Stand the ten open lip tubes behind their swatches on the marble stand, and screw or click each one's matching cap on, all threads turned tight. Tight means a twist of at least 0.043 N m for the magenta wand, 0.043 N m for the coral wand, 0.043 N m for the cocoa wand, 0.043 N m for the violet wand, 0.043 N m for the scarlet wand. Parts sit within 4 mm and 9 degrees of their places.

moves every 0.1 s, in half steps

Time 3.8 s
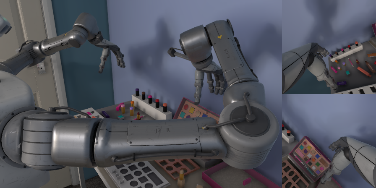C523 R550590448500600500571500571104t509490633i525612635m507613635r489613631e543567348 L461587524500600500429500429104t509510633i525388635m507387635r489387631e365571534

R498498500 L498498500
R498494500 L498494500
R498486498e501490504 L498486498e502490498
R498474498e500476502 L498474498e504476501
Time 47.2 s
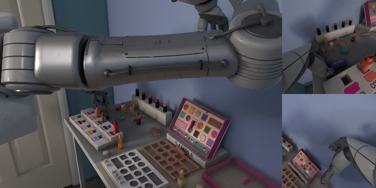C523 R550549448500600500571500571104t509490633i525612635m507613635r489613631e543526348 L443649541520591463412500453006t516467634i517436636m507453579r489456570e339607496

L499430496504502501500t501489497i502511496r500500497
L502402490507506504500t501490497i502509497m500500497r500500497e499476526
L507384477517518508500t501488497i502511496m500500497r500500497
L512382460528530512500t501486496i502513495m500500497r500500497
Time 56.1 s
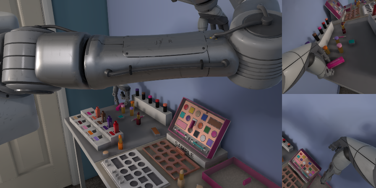C523 R550549448500600500571500571104t509490633i525612635m507613635r489613631e543526348 L465651562494598484406500534013t515469634i517429635m507453580r489457571e390572521

Lt501495500i500505500
Lt501496500i500505500
Lt501496500i500505500
L498494498i500505500
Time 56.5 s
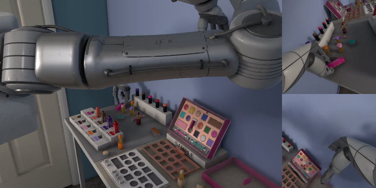C523 R550549448500600500571500571104t509490633i525612635m507613635r489613631e543526348 L465650562494598484406500534007t516465635i517433636m507453580r489457571e389573522

L498482498500502500500t500494498i501507498
L497466495t501486495i502514495m500500497r500500497
L493442493505504497500t502479492i504520491
L486426487511506494500t502479492m500500496r500500497e429476526
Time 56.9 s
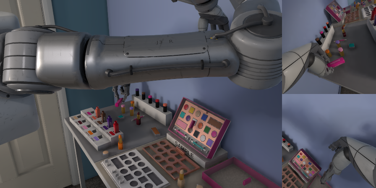C523 R550549448500600500571500571104t509490633i525612635m507613635r489613631e543526348 L465642562495599487407500536004t516464634i517435635m507452577r489457568e384571524

L476428477522508492500t502479493i504520493m500500497r500500497
L468438465531512486500t502479493m500500497r500500497
L461454453539518479500t502480493m500500497r500500497
L454466446546522475500t502480493i501521492m500500497r500499497
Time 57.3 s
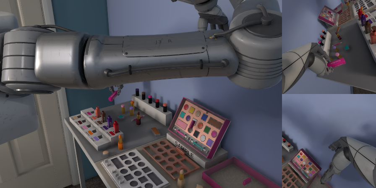C523 R550549448500600500571500571104t509490633i525612635m507613635r489613631e543526347 L458630555506599513411500546004t516463634i520434636m507452574r489457565e358566528

L445478440553524468500t502480493m500500497r500499497
L440486435559526463500t502480493m500500497r500499497
L437494430560528457500t502480493m500500497r500499498
L435502430559530453500t502480493m500500497r500499498
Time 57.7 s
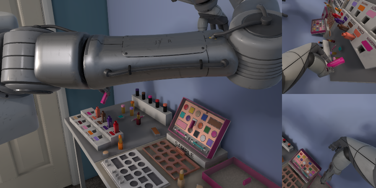C523 R550549448500600500571500571104t509490633i525612635m507613635r489613631e543526348 L447626543539578549422500562004t516464634i517435635m507452570r489455562e328568520

L434506432557530448500t502480493m500499497r500498499
L435510436556530446500t502480493
L440514443552528447500t502480493r500499499
L449514451543524451500t502480493
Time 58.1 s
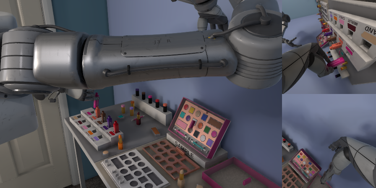C523 R550549448500600500571500571104t509490633i525612635m507613635r489613631e543526348 L435626530573535559437501578005t516464634i517435635m507451567r489454560e305578501

L462512466530516463500t502480493
L478510479519510477500t502480493
L489510492t502480493
L494508499t502480493
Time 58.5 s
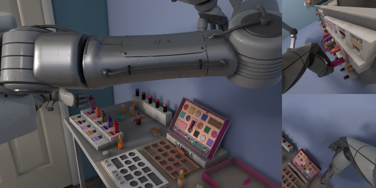C523 R550549448500600500571500571104t509490633i525612635m507613635r489613631e543526348 L431627526580518557442500582005t516464634i517435635m507451567r489454560e300581495

L498504500500500498500t502480493
Lt502480493
Lt502480493
L498498498t502480493
L498500498500500502500t502480493
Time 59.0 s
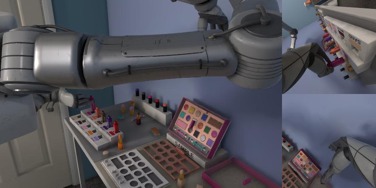C523 R550549448500600500571500571104t509490633i525612635m507613635r489613631e543526348 L431628526580517557442501582005t516464634i517435635m507451567r489454560e300581494

L498502498497502505500t502480493
L498506500493504507500t502480493
L498510500493504505500t502480493
L498514500t502480493
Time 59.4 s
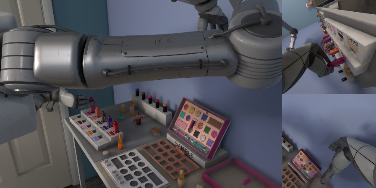C523 R550549448500600500571500571104t509490633i525612635m507613635r489613631e543526348 L431630526581522554444502583005t516464634i517435635m507451567r489454560e301578498

L498518500498502502500t502480493
L498520498t502480493e510502510
L498522498t502480493e511508506
L498522498t502480493e510510502
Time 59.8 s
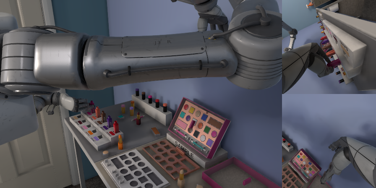C523 R550549448500600500571500571104t509490633i525612635m507613635r489613631e543527348 L431635526581523553445502583005t516464634i517435635m507451567r489454560e303579499

Lt502480493e508506502
L498502498t502480493
Lt502480493
Lt502480493
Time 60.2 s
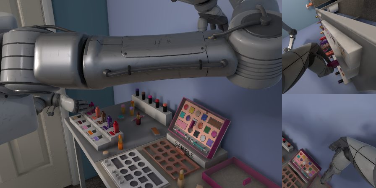C523 R550549448500600500571500571104t509490633i525612635m507613635r489613631e543526348 L431636526581523553445502583005t516464634i517435635m507451567r489454560e303580499

Lt502480493
Lt502480493
L502498498t501480493
Lt501480493
Lt501480493
Lt501480493
Lt501480493
Lt501480493
Rm500499500 Lt501480493
